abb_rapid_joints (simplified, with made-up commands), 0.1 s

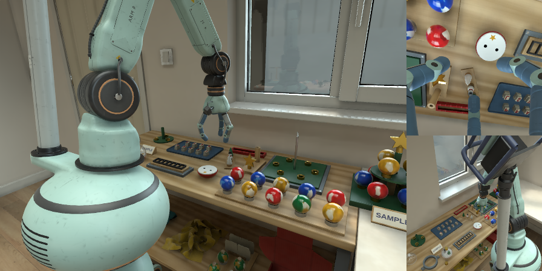R joints 18 11 132 6 29 -96, 314 -106 170, 0 1 -100, 31 95 1, 67, tips 0 -43 146, 35 20 147, -35 20 147. Torso joints 267. Base. Camera -394 -516 450, 79 52 -32, 54 -84 -4
MoveAbsJ [18.1,11.4,132.3,6.4,28.5,-95.7], v10, fine, tool0;
g_MoveTo 67.0;
Set_thumb [0.0,-43.0,146.3];
Set_index [35.4,20.1,146.7];
Set_middle [-35.4,20.1,146.7];
Set_torso [267.0];
Set_base [0.0,0.0,0.0];

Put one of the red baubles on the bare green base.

MoveAbsJ [24.3,17.3,131.0,8.7,23.9,-101.7], v300, fine, tool0;
g_MoveTo 68.8;
Set_thumb [0.0,-42.4,146.2];
Set_index [36.8,20.7,146.9];
Set_middle [-36.8,20.7,146.9];
Set_base [-0.1,-0.2,0.0];
